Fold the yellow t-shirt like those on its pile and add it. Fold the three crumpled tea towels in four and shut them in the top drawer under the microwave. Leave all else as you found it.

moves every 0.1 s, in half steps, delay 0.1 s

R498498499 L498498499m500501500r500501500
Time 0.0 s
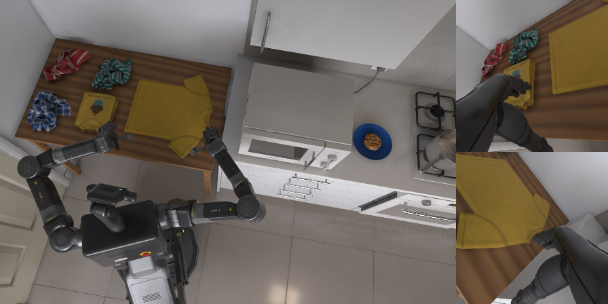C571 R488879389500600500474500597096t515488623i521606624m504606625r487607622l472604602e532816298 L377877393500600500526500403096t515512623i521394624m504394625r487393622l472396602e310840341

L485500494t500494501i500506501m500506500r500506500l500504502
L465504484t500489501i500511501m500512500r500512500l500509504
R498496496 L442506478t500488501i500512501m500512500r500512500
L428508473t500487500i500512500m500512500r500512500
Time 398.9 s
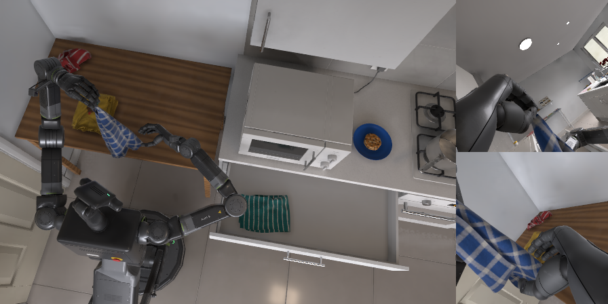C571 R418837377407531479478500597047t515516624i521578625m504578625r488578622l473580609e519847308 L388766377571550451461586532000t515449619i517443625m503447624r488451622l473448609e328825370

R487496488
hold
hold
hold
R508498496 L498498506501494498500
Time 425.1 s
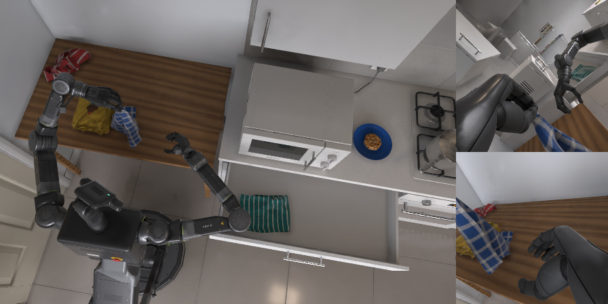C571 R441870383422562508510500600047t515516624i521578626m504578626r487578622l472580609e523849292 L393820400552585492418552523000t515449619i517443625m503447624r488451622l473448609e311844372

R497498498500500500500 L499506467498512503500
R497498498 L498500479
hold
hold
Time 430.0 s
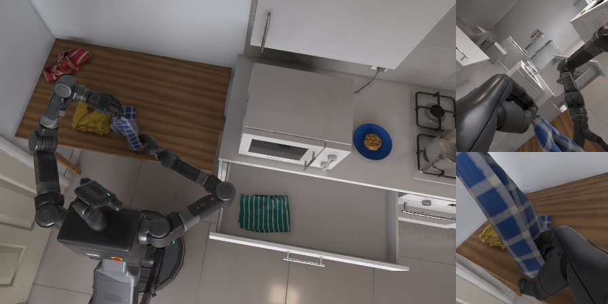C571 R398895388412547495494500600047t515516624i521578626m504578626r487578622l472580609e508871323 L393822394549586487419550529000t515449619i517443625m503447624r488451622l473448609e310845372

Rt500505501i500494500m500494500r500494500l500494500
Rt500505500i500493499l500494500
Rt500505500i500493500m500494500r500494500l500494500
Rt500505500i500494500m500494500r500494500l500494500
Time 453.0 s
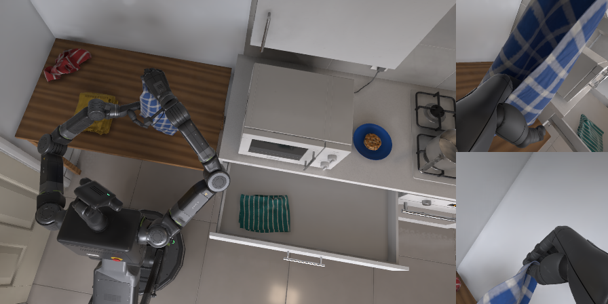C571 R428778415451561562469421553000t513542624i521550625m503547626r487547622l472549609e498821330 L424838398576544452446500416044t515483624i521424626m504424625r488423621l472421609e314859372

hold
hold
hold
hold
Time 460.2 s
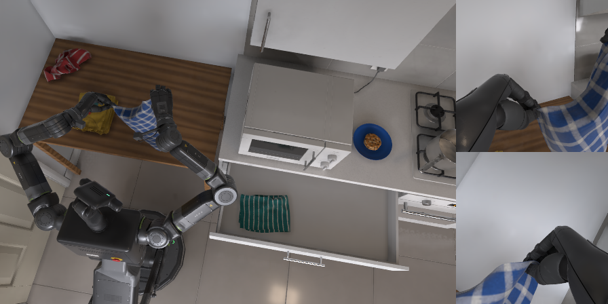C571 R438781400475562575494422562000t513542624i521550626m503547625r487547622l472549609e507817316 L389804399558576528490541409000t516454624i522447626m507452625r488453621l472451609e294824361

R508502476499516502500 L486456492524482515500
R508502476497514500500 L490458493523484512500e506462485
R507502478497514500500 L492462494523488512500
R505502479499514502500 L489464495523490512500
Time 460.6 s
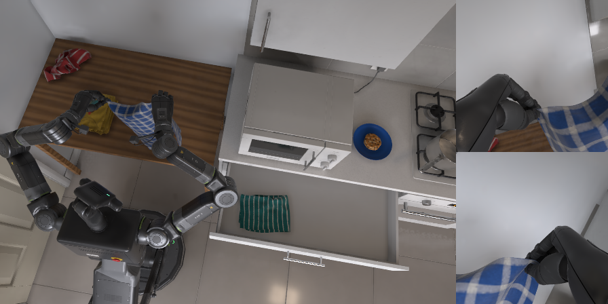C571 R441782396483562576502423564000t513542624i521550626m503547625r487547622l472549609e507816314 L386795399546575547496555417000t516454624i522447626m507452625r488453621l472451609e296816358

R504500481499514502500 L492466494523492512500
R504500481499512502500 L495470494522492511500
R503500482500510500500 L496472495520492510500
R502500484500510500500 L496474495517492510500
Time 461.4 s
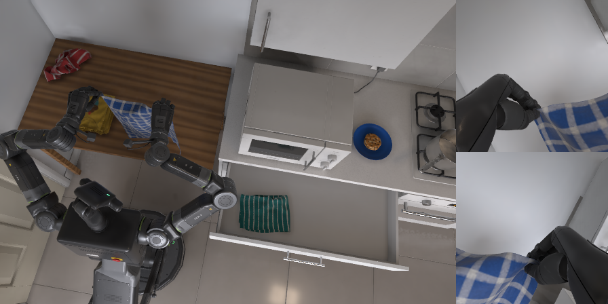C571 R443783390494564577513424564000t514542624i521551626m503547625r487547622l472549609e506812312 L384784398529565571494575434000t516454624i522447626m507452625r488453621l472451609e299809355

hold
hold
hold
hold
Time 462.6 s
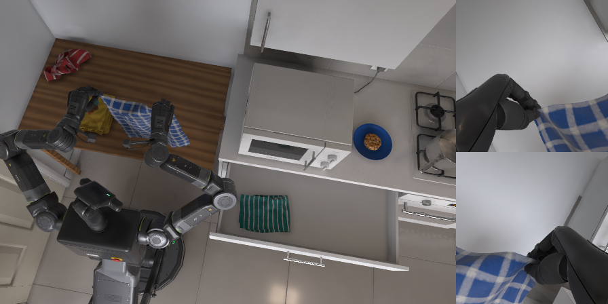C571 R443783389494564577514424564000t514542624i521551626m503547625r487547622l472549609e506812312 L384783398528563572494576435000t516454624i522447626m507452625r488453621l472451609e299809355

hold
hold
hold
hold
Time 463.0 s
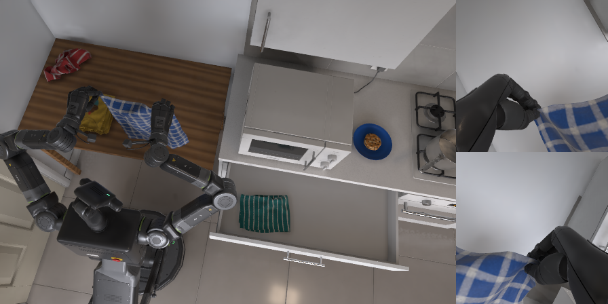C571 R443783389494564577514424564000t514542624i521551626m503547625r487547622l472549609e506812312 L384783398528563572494576435000t516454624i522447626m507452625r488453621l472451609e299809355

R499510492 L498506493499500502500
R496522485497500498500 L495514486498498503500
R496530482495500496500 L496522482495498504500
R496530485494502498500 L497524483495500504500
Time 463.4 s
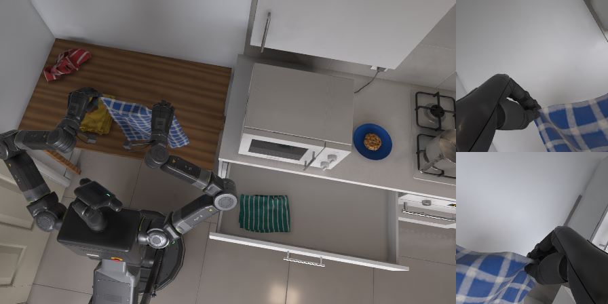C571 R443785388495564576513425565000t514542624i521551626m503547625r487547622l472549609e507813311 L384785397527564571493575435000t516454624i522447626m507452625r488453621l472451609e298809355

R497534488494502498500 L498526489495500504500
R496538492492500497500 L498528493495500504500
R498540496492500497500 L498532496495500504500e496504499
R499542502494500498500 L500536500495500504500
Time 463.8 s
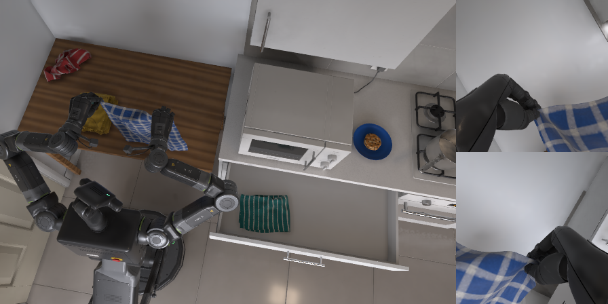C571 R443793386496568573512427568000t514542624i521551626m503547625r487547622l472549609e509815311 L383791395525568569492573432000t516454624i522447626m507452625r488453621l472451609e298810355

R500544507496500499500 L500540507495500504500
R501546516493500500500 L501544516493500502500
R504548525492500501500e505514504 L502544524493500502500
R503546530494500501500 L503544530493500502500
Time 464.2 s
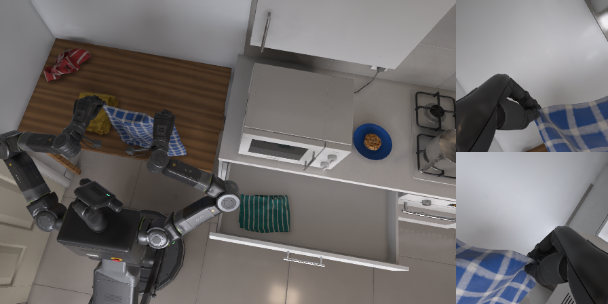C571 R443803388497571570511430571000t514542624i521551626m503547625r487547622l472549609e510818311 L384799397524571566490570429000t516453624i522447626m507452625r488453621l472451609e297813356

R504544532494500501500 L504544532494500501500
R504542532 L502542534494502501500
R504540538496500499500 L503540540
R505538541496500499500 L504536542497500500500e499520509
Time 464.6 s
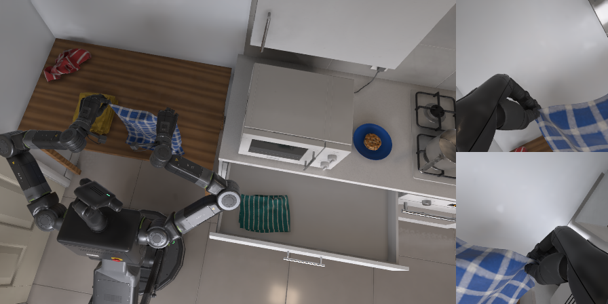C571 R444813395496574567512434574000t514542624i521551626m503547625r487547622l472549609e511822313 L385809404523574563489566426000t516453624i522447626m507452625r488453621l472451609e296818359

R505536548 L506536546497500500500
R506536549497498500500 L506534549497500500500
R507536555 L508536553496500502500
R507534555497500500500e493512520 L507536555496500502500
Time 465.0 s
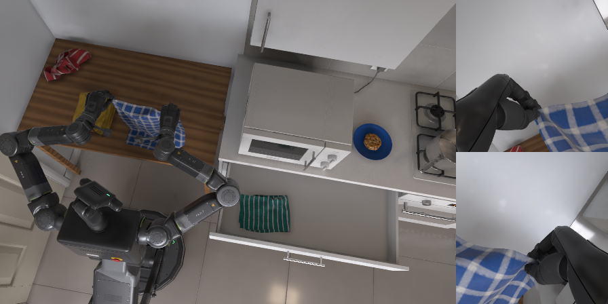C571 R446821405496576565511436576000t514542624i521551626m503547625r487547622l472549609e510826317 L386817414523576561488564424000t516453624i522447626m507452625r488453621l472451609e297823361

R507536555496500499500 L507536555497500500500
R507534552496500499500 L505536554497500500500
R507536552497500500500t506536480 L507538552497502500500
R507538552497500500500 L507538552497502500500e512520511
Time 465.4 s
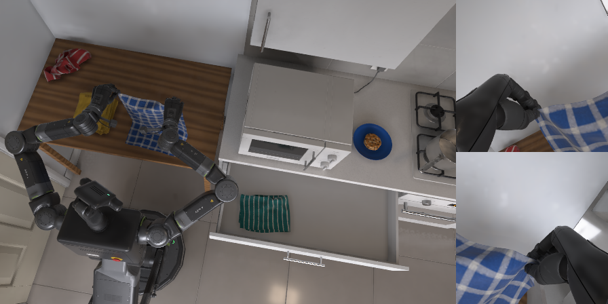C571 R447829416496578562511438578000t514542624i521551626m503547625r487547622l472549609e509829321 L388825425522578559488562423000t516453624i522447626m507452625r488453621l472451609e299828365

R506540549497500500500 L508538550497500500500
R506538549497500500500 L506538549497500500500
R507538548e485512524 L506540546497500500500
R506538546497500500500 L505540548497500500500
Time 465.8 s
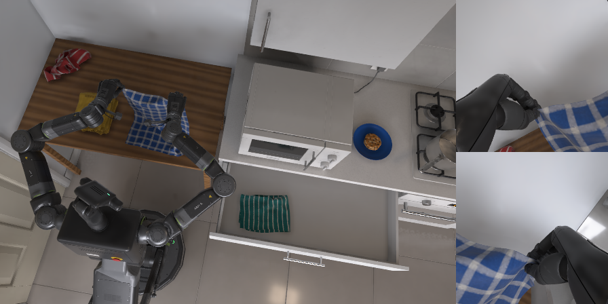C571 R449838427495580560511440579000t514543624i521551626m503547625r487547622l472549609e506833327 L390834436522579557487560421000t516453624i522447626m507452625r488453621l472451609e302833367

R504538545 L506538546
R506538546497500500500 L507540545497500500500
R507538545 L505538544
R505536541498500499500 L505538544497500500500e523516509
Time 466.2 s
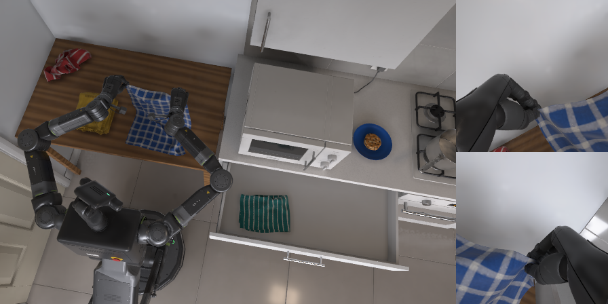C571 R451846437495581559511442581000t514543624i521551626m503547625r487547622l472549609e503836331 L391843446522581555486558420000t516453624i522447626m507452625r488453621l472451609e306838369

R506536539 L505536541e521514508
R504532538499500502500 L504536538
R504536538497500500500 L504536535498500499500
R503532537 L503534537497500500500
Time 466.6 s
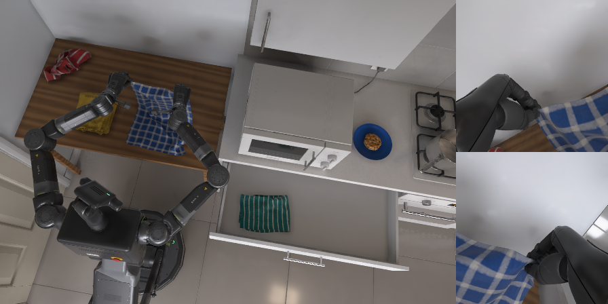C571 R452854446495582557511443582000t514543624i521551626m503547625r487547622l472549609e500839336 L392851455522582554486557419000t516453624i522447626m507452625r488453621l472451609e310841371

R505532534e480510520 L504532535
R505530531499500502500 L504532532
R503528530 L504530528500500500500
R502528528 L503528527
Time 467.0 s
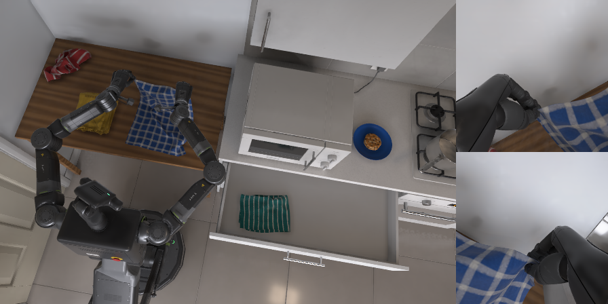C571 R453861454495582556511444582000t514543624i521551626m503547625r487547622l472549609e496841340 L394859463521583552486556418000t516453624i522447626m507452625r488453621l472451609e315845373

R504526525498500499500 L501528526497500500500
R503524522 L502526524
R502520521 L502520521
R501518518 L503518517
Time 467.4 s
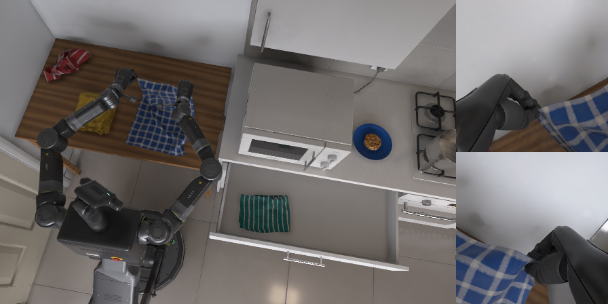C571 R454868460495583555511446583000t514543624i521551626m503547625r487547622l472549609e493844343 L394865469521583551486554417000t516453624i522447626m507452625r488453621l472451609e319848374

R500510510 L499510509
hold
L500496497
hold
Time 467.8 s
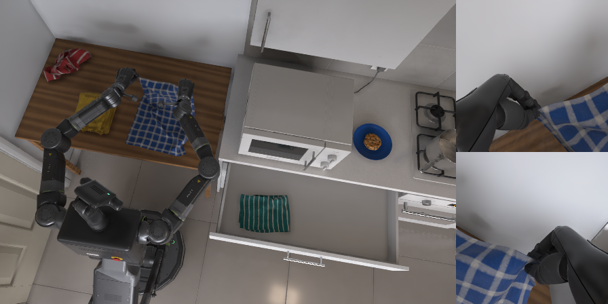C571 R455871463495583555511446583000t514543624i521551626m503547625r487547622l472549609e491846345 L395868472521583551486554417000t516453624i522447626m507452625r488453621l472451609e321849374

hold
hold
hold
hold
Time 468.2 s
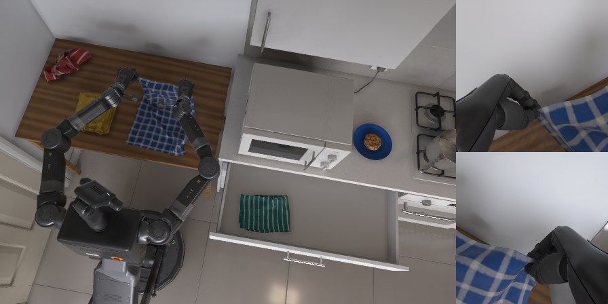C571 R455871463495583555511445583000t514543624i521551626m503547625r487547622l472549609e491846345 L395868472521583551486554417000t516453624i522447626m507452625r488453621l472451609e322849374

hold
R500480510 L500480507503500500500
R502464521504500501500 L501466516e522480501
R502454528507500500500 L502456521506500499500e526476502
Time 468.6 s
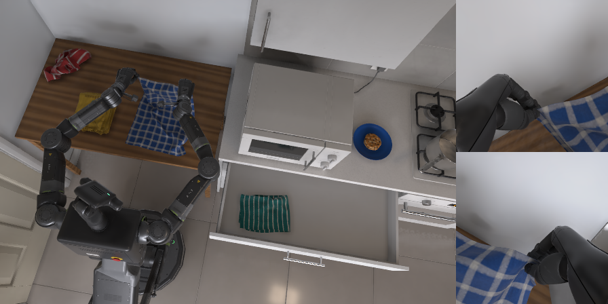C571 R455870463495583555511446583000t514543624i521551626m503547625r487547622l472549609e490846345 L395867472521583552486555418000t516453624i522447626m507452625r488453621l472451609e322849374

R504460528508502499500 L500462520508498499500e526484502
R503462530508502499500 L501466518508498499500
R504464525508502499500 L501470518508498499500
R501474518510502500500 L503478512510500497500
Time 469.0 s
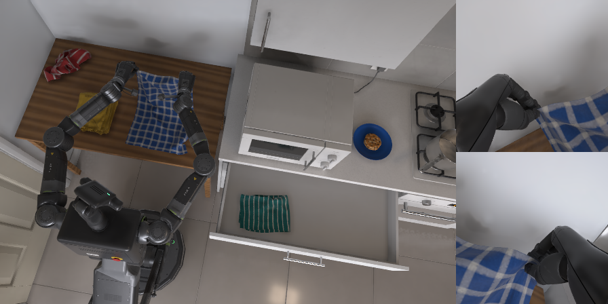C571 R456861470495580559511441580000t514543624i521551626m503547625r487547622l472549609e485843348 L396859477522580556487559420000t516453624i522447626m507452625r488453621l472451609e327845374

R501484513510500500500 L500484507510500497500
R499500504503500500500 L499498502504500498500
R500512497 L498512496497500500500
R498532489494500501500 L498534489494500501500
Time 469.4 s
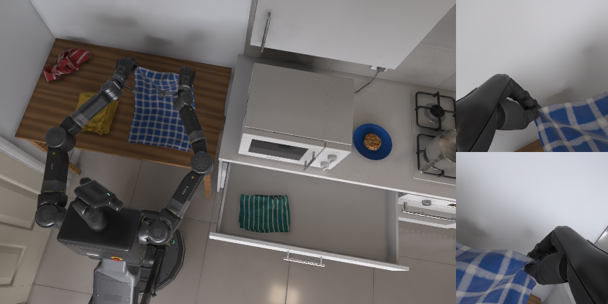C571 R456858474495577563511437577000t514543624i521551626m503547625r487547622l472549609e482843350 L396856480523577560488563423000t516453624i522447626m507452625r488453621l472451609e328845374

R497552483492500501500e507514498 L496552482492500501500
R495562479490500500500 L495564479490502503500
R493562475488498499500 L495564476490502503500
R494554471487498501500 L494556471488502503500
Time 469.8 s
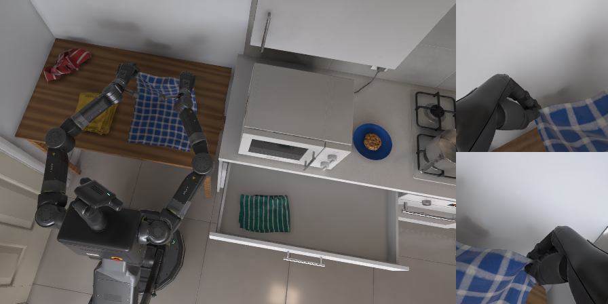C571 R456868471495580559512442580000t514543624i521551626m503547625r487547622l472549609e484846349 L396866477522580555487559420000t516453624i522447626m507452625r488453621l472451609e326849374

R496544465487498501500 L493546465486500502500e480510497
R493538458487498501500 L492538457488502503500
R491536451487498501500 L491536451488502503500
R491532449487500501500 L490534446485502504500
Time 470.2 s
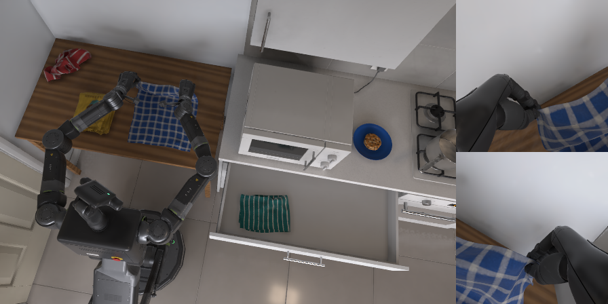C571 R455879464494585552510449585000t514543624i521551626m503547626r487547622l472549609e489849346 L395877470521585548485551416000t516453624i522447626m507452625r488453621l472451609e321853374

R491530444484500501500e524498480 L490532443485502504500
R490528443484498501500e524494480 L491530441488502503500
R491524444487498501500e523496482 L490526443488500503500
R490520446487498501500 L491522444485500504500
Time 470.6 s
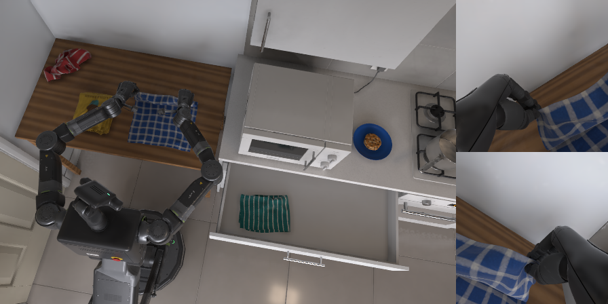C571 R453886453493590543510458590000t514543624i521551626m503547626r487547622l472549609e495849342 L393885459519590540483543411000t516453624i522447626m507452625r488453621l472451609e313855372

R490516446487498501500 L490518446485502504500e478494493
R491514444487498501500 L491516444488502503500e476494492
R491514444487498501500 L490514443488502503500
R491514444486498502500 L491514441488502503500
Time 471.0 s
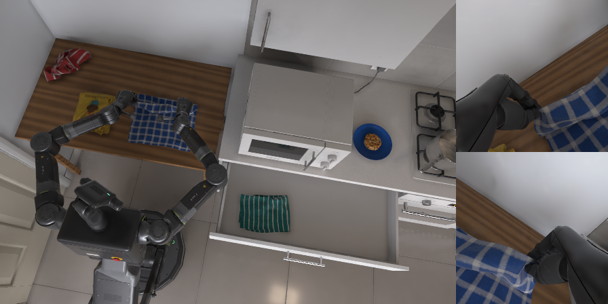C571 R451890442492593535509465593000t514543624i521551626m503547626r487547622l472549609e500849337 L391889447517593531481534408000t516453624i522447626m507452625r488453621l472451609e308854371

R491512449487500501500 L490514446488502503500
R492514450487500501500i497476488 L492516450488500503500
R491514451487498501500 L491516451488500503500
R493514455487498501500 L493516452489502502500
